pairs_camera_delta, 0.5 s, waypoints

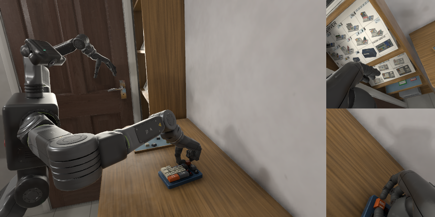R 95 210 767, 5 96 29, 90 -16 40, 8, tips 18 30 106, 18 63 108, 6 45 63, -10 43 56, -22 42 51. L -347 -201 1208, 5 96 29, -87 19 -46, 96, tips 15 12 123, 21 -106 124, 4 -106 125, -13 -107 122, -28 -104 102. Base. Camera 451, -5 -96 -29

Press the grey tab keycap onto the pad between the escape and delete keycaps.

R: position x=-13 y=-33 z=+6 rotation rx=-0.1 ry=-1.9 rz=-0.6 grip=-1 thumb thumb_x=+0 thumb_y=+0 thumb_z=+0 index index_x=+0 index_y=+1 index_z=+0 middle middle_x=+0 middle_y=-1 middle_z=+10 ring ring_x=+0 ring_y=-3 ring_z=+7 little little_x=+0 little_y=-3 little_z=+6 | L: position x=+0 y=+0 z=+0 | base forward=+0 left=+0 turn_left=+0.0
